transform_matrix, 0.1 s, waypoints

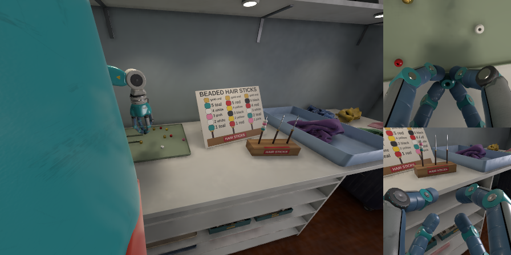R 319 -29 147, 85 53 0, 38 -61 -70, 30, tips 0 -22 123, 22 0 123, 0 21 123, -22 0 123. L 210 608 130, 1 1 -100, 97 26 1, 12, tips 0 13 123, 12 0 123, 0 -13 123, -13 0 123. Base. Head 58 28. Camera 123 77 406, 47 75 -47, 85 -53 0
right matrix: 0.375 0.380 0.846 0.319 -0.589 -0.607 0.534 -0.029 0.716 -0.698 -0.004 0.147; gripper: 0.030; thumb: 0.000 -0.022 0.123; index: 0.022 0.000 0.123; middle: 0.000 0.021 0.123; ring: -0.022 0.000 0.123
left matrix: -0.260 0.966 0.008 0.210 0.966 0.259 0.008 0.608 0.005 0.010 -1.000 0.130; gripper: 0.012; thumb: 0.000 0.013 0.123; index: 0.012 0.000 0.123; middle: 0.000 -0.013 0.123; ring: -0.013 0.000 0.123
base: 0.000 0.000 0.000
head: 1.014 0.488

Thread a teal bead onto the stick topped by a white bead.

right matrix: 0.378 0.376 0.846 0.320 -0.596 -0.600 0.533 -0.029 0.708 -0.706 -0.003 0.147; gripper: 0.029; index: 0.021 0.000 0.123; ring: -0.021 0.000 0.123
left matrix: -0.250 0.968 0.000 0.286 0.968 0.250 0.006 0.561 0.006 0.002 -1.000 0.170; gripper: 0.000; thumb: 0.000 0.009 0.121; index: 0.005 0.000 0.120; middle: 0.000 -0.007 0.120; ring: -0.006 0.000 0.120
base: 0.000 0.000 -0.001
head: 1.010 0.488
